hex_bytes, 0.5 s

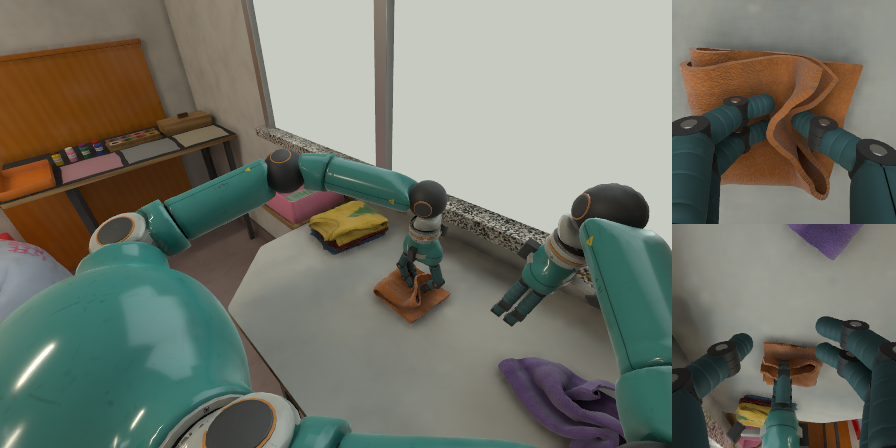R 275 464 414, -16 94 30, -70 10 -71, 49, tips 0 -33 145, 12 32 146, -12 33 146. L 149 563 566, 1 100 7, 65 5 -76, 13, tips 0 15 143, 12 -15 145, -12 -15 145. Base. Camera 598, -4 56 83, 100 8 0

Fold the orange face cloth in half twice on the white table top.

8008008008008008009C0800800800800800800800800800800800800800800800FFF8007CB7FC8008278028008227FA800800800
